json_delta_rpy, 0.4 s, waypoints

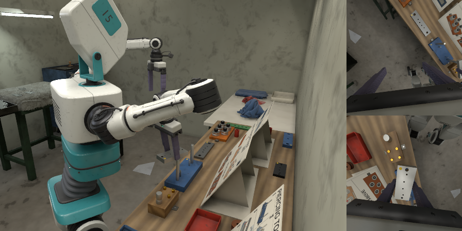R 348 -148 177, 20 2 -98, -11 99 0, 56. L 483 236 357, 0 -1 -100, 0 -100 1, 128. Base. Camera -175 -954 687, 51 79 -33, 84 -54 2

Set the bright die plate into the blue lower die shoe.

{"right": {"position": {"x": -0.4, "y": -0.2, "z": 3.1}, "rotation": {"roll": 0.1, "pitch": -0.2, "yaw": 0.0}, "grip": 0.36}, "left": {"position": {"x": 0.1, "y": -1.1, "z": -0.2}, "rotation": {"roll": 0.2, "pitch": 0.1, "yaw": 0.0}}, "base": {"forward": -15.7, "left": -1.0, "turn_left": 10.3}}
